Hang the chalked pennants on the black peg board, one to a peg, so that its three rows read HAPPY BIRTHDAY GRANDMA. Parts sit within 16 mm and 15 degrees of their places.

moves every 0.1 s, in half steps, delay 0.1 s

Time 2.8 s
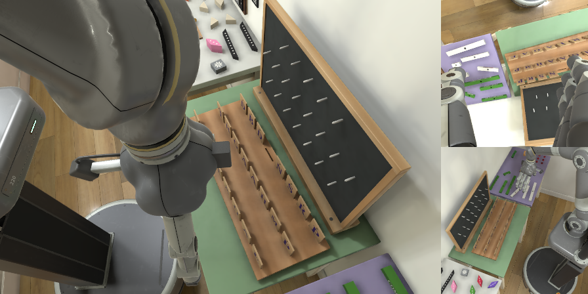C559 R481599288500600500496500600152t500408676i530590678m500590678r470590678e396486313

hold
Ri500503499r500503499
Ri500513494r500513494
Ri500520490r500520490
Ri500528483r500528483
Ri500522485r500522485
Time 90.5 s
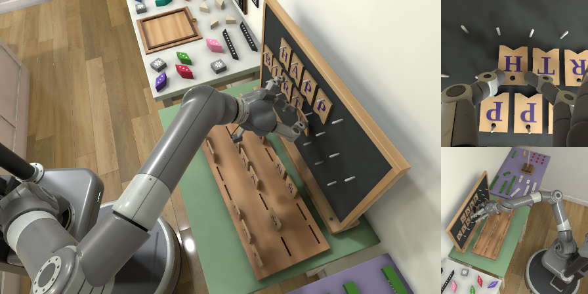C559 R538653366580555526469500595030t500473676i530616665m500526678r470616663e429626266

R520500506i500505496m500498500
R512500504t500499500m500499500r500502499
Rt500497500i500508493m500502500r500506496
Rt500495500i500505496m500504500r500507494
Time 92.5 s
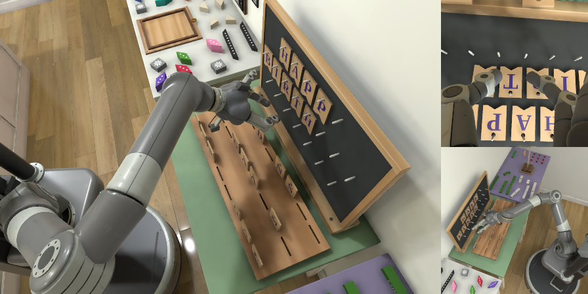C559 R520662381575561526467500595038t500468676i530618663m500530678r470625657e429622271

R444540582496498514500i500505496e528492564
R444540584496498512500i500503497e526494568
R444540582496498512500e524496570
R444540582496498512500e522498572
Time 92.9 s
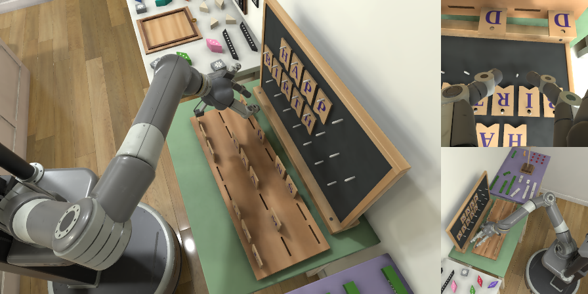C559 R507671399569569525466500594038t500468676i530623658m500530678r470625657e435620285

R448540578496498512500e522502572
R456546568496498510500e522510564
R468550554498498508500
R486546530
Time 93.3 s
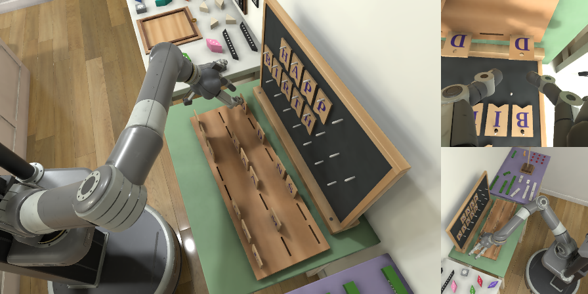C559 R496683417562575523465500594038t500468676i530624657m500530678r470625657e441622303

R500536510500498502500
R504520500
hold
hold
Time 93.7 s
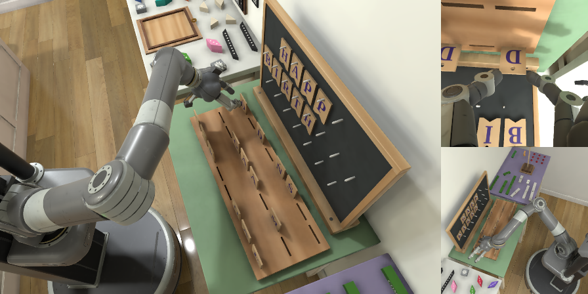C559 R496688418561575523465500593038t500468676i530624657m500530678r470625657e442624304

hold
R506512502
R512522506
R518528508
R518524508t500504500m500496500e512522510
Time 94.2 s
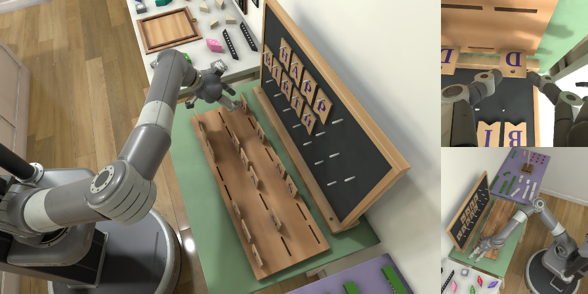C559 R498691419561576523465500594038t500468676i530625657m500530678r470625657e444626306

R518516506m500495500e510520508
R516508506t500504500
R508502504t500501500m500499500
Rt500501500i500497503m500498500r500498501
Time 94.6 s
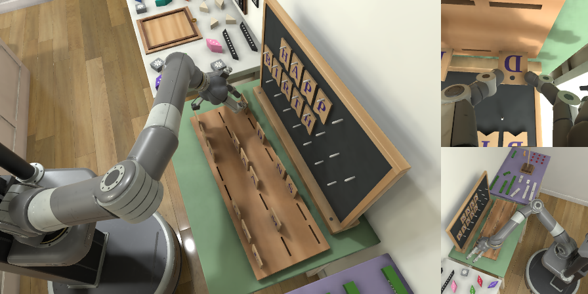C559 R501694420561576523464500593031t500472676i530625657m500525678r470625657e445629307

Ri500500501r500499500
Rt500501500i500497502r500498502
Rm500498499r500497503
Ri500498501r500496504
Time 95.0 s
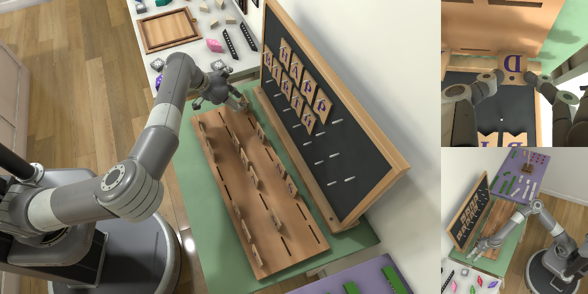C559 R501694420561575523464500593030t500472676i530623659m500525678r470623658e445629307

R498500498
Ri500504497
Rr500500499
R498498500r500501499
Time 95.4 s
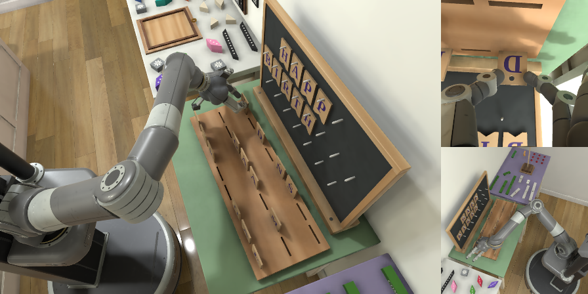C559 R501694420561575523464500593030t500471676i530616664m500525678r470620662e445629307

R494492498i500502498r500499500
R494486498r500498502
R498474500
R502460502500500498500
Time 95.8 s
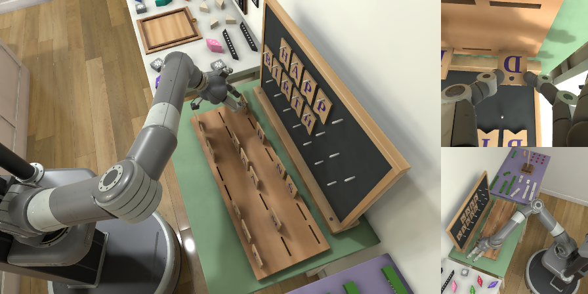C559 R500692420561576523464500593030t500471676i530617663m500525678r470619662e444627307

R508440502502502496500r500499500e490478500
R514426500502502494500r500501499e488476498
R520422484502500492500r500500499e482472484
R526426462502502492500r500499500e478474464
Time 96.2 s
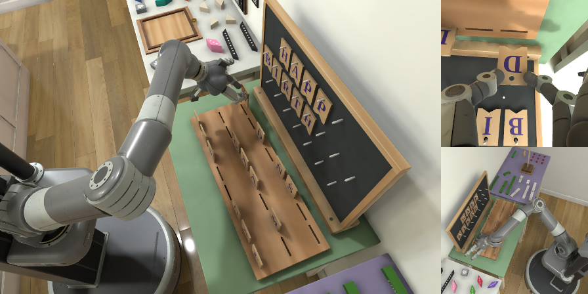C559 R503678420564573524465500594030t500471676i530616664m500525678r470618663e441621305

R532446434504502492500r500499501e480484440
R534470416504502492500e480496422
R536480406502502492500e478502416
R536480406502502492500e476506416
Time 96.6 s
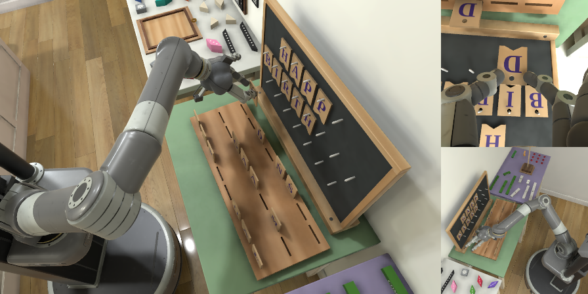C559 R509668407568569525466500594030t500471676i530616664m500525678r470617663e437619294

R536480406502500492500e474510418
R536482404502502492500e472512422
R536480406502502492500e470514426
R536480406504502492500e468516428
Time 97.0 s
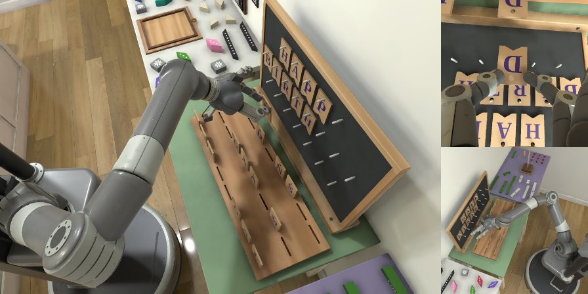C559 R517664386572564525467500594030t500471676i530616664m500525678r470617664e432621276

R536480404504502492500e466518432
R536480406502502492500e466520436
R536482408502502492500e468524442
R536480410502502492500e468522448
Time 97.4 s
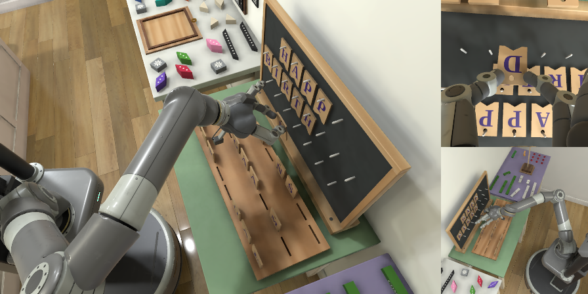C559 R526659363577559526468500595030t500471676i530616664m500525678r470617664e423627258

R540480424502502494500e480522464
R546482448502502494500
R544488478
R534490500
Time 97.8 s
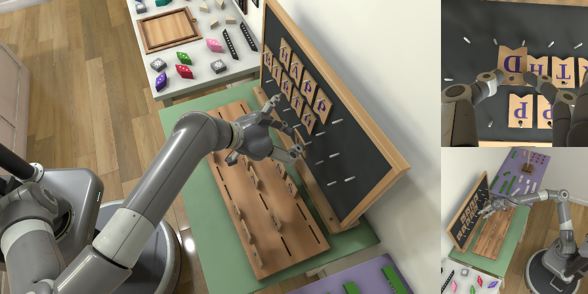C559 R535655348579555526469500595030t500471676i530616664m500524678r470617664e421630253

R518494506
hold
hold
hold
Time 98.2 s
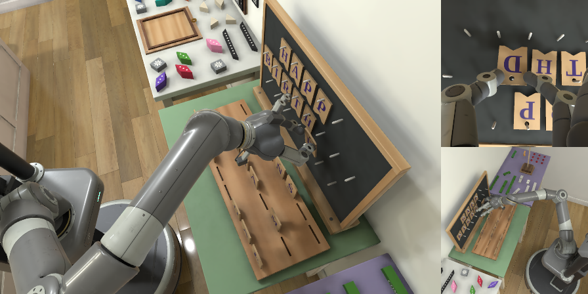C559 R539654349580555526469500595030t500471676i530616664m500524678r470617664e422630255

R508500506
R518500510
R520500510
R518500506
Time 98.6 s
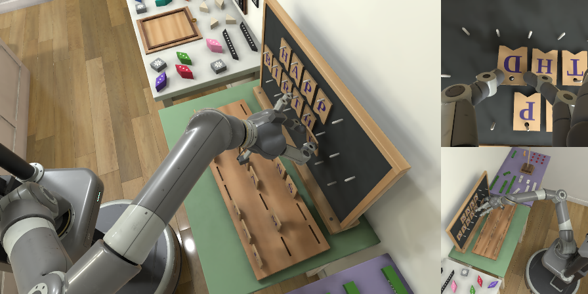C559 R541654350580555526469500595030t500471676i530616664m500524678r470617664e424630257

R518500506
R520500506i500505496e516512510
R512500504t500501500m500500501r500502498e510510506
R504500502t500498500i500505496m500503500r500505495
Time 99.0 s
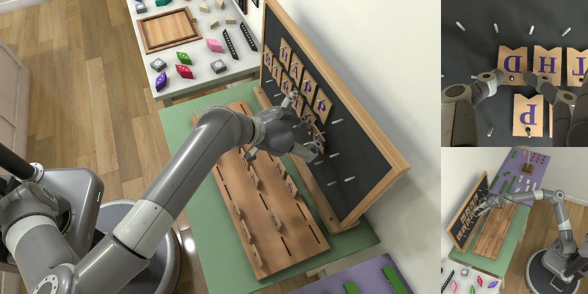C559 R545654352580555526469500595030t500471676i530617664m500524678r470617664e427631259

Rt500497500i500505495m500505500r500508494
Ri500504496
Ri500504496
hold
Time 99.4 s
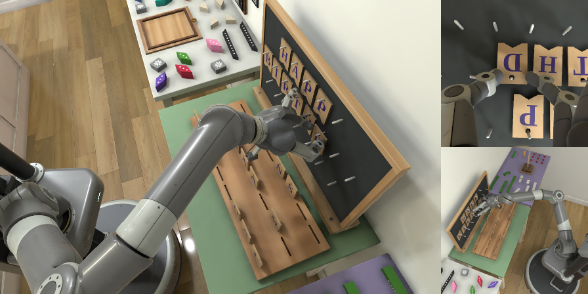C559 R545654352580554526469500595036t500469676i530620661m500529678r470624657e427631260

R506500500t500499500
R510500502
R510500504500498500500
R502498502
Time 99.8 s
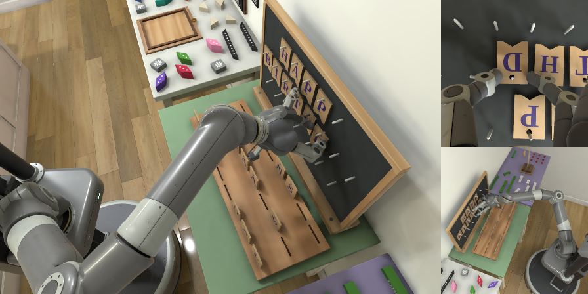C559 R547654352580555526469500595038t500468676i530621660m500530678r470625657e428632260

R486498496i500505496
R468500490
R444506484498500502500
R426516480498500506500i500501499e458492458
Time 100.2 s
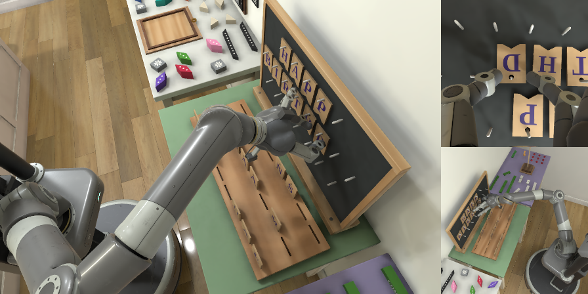C559 R542654351580554527468500595038t500468676i530624657m500530678r470625657e423630256

R416534482496498510500e460500458
R414554484494498516500e462498464
R412562486494498518500e462496470
R412560488494496520500e464496472
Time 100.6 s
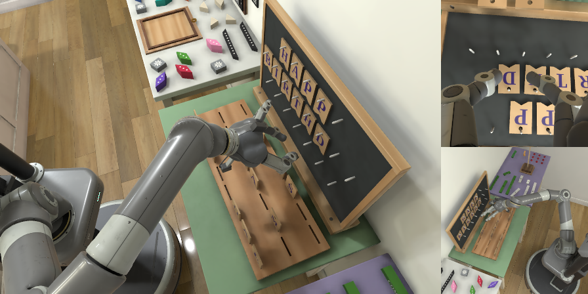C559 R524663347575562525467501595038t500468676i530625657m500530678r470625657e415630248

R412562486494496520500e466498476
R416564488494498520500e470500478
R428566490494498518500e480506482
R448566494496498514500
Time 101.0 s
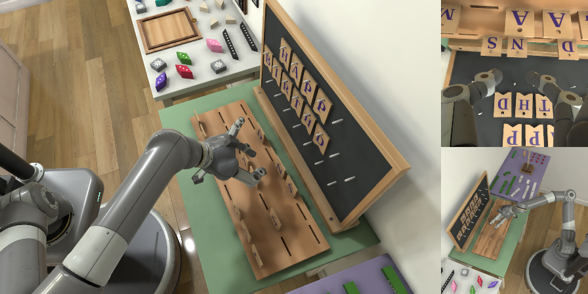C559 R507675344567571524466500594038t500468676i530625657m500530678r470625657e409630243

R474556498498498510500
R494542502
R502522502
R502508500
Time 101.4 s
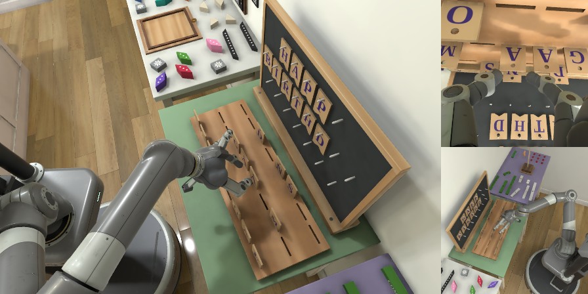C559 R500687343561575524464500593038t500468676i530625657m500530678r470625657e408632242

hold
hold
R508510504
R514522506
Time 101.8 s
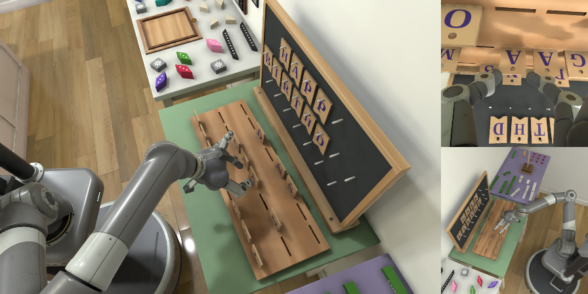C559 R500688344561576524464500593038t500468676i530625657m500530678r470625657e409633242

R518528508e520514508
R518524508t500504500m500496500e522516508
R518516508t500505500e518510508
R516508504t500505500m500496500e512504508
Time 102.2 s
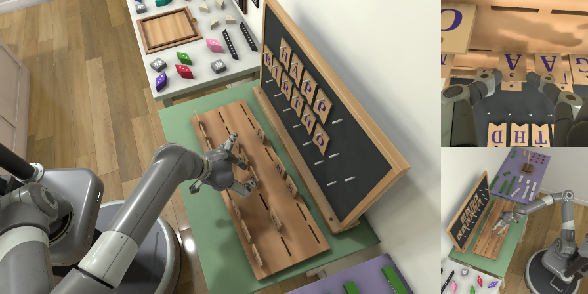C559 R504693345561576524464500593037t500469676i530625657m500529678r470625657e413635243

R508502502t500502500i500499501r500499501e506502504
Rt500501500i500497503m500498500r500496503e502502502
R500500500t500501500i500496503r500495504
Rm500498500r500495504
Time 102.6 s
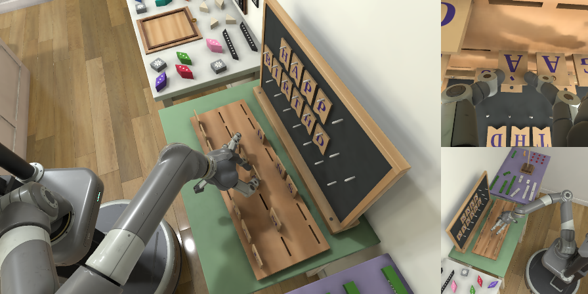C559 R506694346561576524464500593030t500472676i530624658m500526678r470622659e414636244

Ri500498502r500497503
R498500500i500497503r500497502
Ri500496503m500498499r500498502
R498500500i500499501
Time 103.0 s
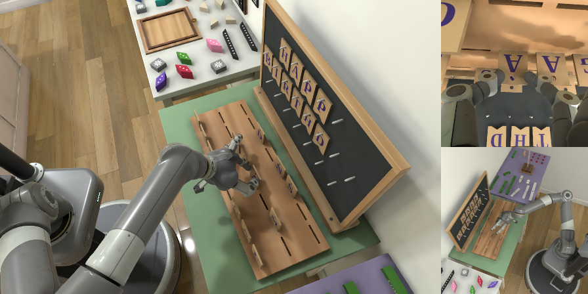C559 R506694346561576524464500593030t500472676i530620661m500525678r470618663e414636244

R498500500
R498498498t500502499i500499500
R496492498i500500499r500500499
R494484498i500500499r500501499
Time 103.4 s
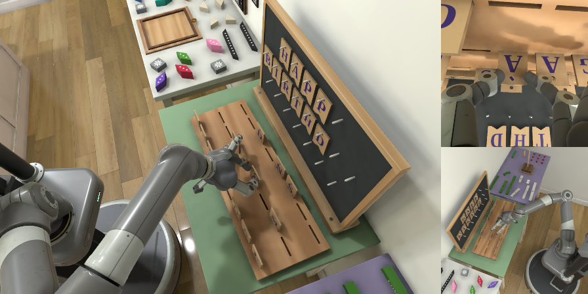C559 R506694345561576524464500593030t500472676i530618663m500525678r470617663e413635244

R498472500500500498500i500499501r500499500
R504458502500502496500
R512438504502502492500i500498502r500499501e494484504
R518422506504502488500e494486502
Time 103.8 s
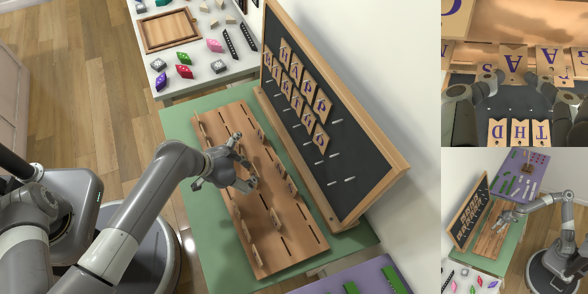C559 R505688345562575523465500594030t500473676i530618663m500525678r470616663e412632244

R534418494504502486500e494486502
R550420484504502486500e494492500
R566432470506502486500e498506496
R578446458506502484500e502514494
